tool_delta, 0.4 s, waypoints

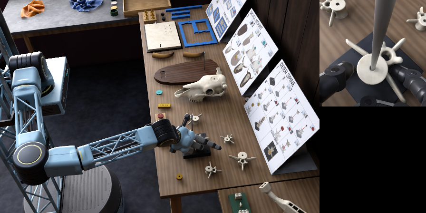R 51 1146 1021, 40 77 50, 78 0 -62, 57, tips 0 -42 176, 30 125 157, 0 39 179, -30 -25 119. Base. Camera 2041, -5 67 74, 100 8 0

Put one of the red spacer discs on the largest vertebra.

R500500495500500500496t500503500i500502497m500500499r500500501 B500500500
